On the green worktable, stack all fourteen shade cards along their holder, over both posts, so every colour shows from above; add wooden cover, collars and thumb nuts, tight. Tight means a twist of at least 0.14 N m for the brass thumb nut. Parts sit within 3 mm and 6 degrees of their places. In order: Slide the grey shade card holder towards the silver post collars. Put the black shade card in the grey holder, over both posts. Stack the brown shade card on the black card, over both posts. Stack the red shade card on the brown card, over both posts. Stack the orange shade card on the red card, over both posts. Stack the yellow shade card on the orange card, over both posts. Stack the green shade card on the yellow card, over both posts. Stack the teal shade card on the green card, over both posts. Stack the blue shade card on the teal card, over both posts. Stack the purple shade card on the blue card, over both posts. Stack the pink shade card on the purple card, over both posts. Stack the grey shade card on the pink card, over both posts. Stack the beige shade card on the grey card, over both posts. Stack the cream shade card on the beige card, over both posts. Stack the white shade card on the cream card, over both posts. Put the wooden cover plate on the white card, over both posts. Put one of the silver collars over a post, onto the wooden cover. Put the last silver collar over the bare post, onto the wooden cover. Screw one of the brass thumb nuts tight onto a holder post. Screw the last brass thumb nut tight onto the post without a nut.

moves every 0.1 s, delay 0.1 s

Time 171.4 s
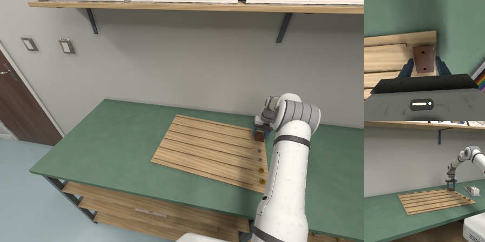C541 R615672413500600500595500469057e580573335

hold
hold
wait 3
R500492500
R500483500
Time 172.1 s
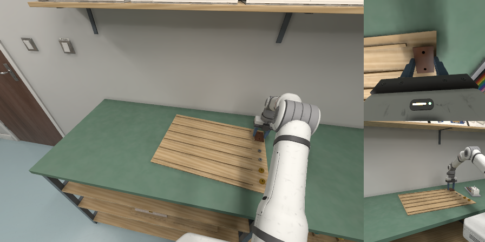C541 R615672413500600500595500469049e580573335

R500469499500501500500
R502459495500503500500
R507456482500507500500
R513463467500510501500
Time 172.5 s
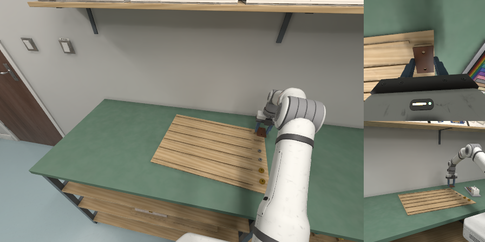C541 R616660412501600500595500467049e579567332

R518478455500510501500
R520493448499510500500
R521500446499510500500
R522501445499510500500
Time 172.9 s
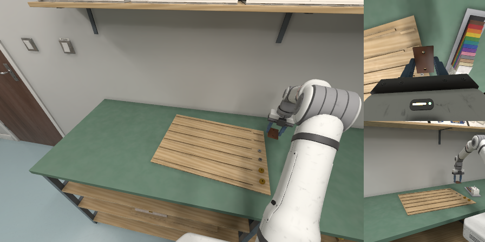C541 R623650395500600501589500454049e580553320

R523501445499509500500
R522501446500508500500
R519502451500507500500
R516503457499506500500
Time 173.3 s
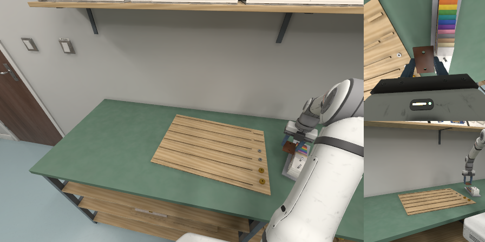C541 R632651371500600501582501442049e583543307

R512504469499504500500
R509503480
R504502490500501500500
hold
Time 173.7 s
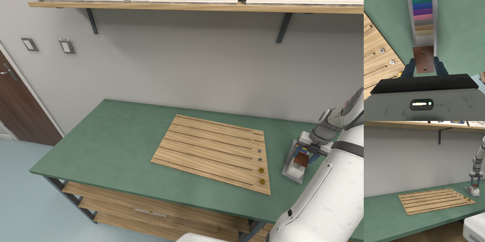C541 R638652357500600500578501437049e585540300

R500500500
hold
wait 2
R500501500
R500503500
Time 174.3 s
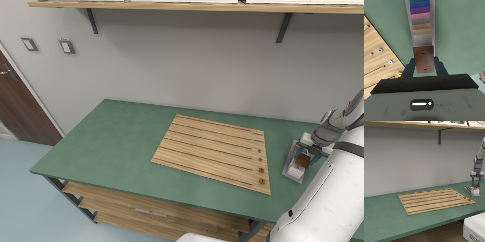C541 R638652356500600500578501437049e586540300

R500505500
R500505500
R500505500
R500505500
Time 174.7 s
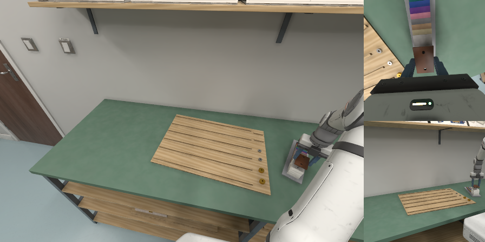C541 R638654356500600500578501437049e586541300

R500505500
R500505500
R500505500
R500505500500500499500
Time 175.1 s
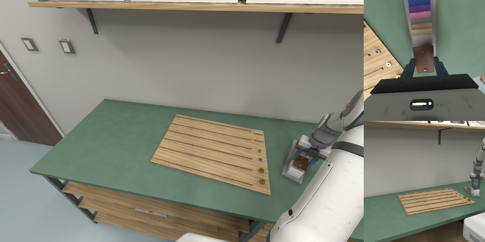C541 R638657357500600500578501437049e587541301

R500505500
R500505500
R500505500
R500504500
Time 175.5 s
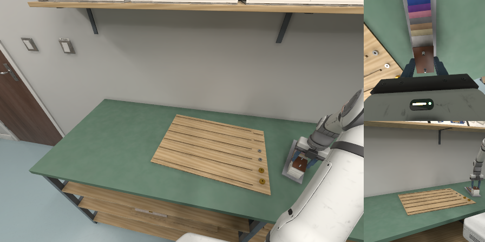C541 R638659357500600500578500437049e587542302

R500502500
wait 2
R500500500500500500515
R500500500500500500513
hold
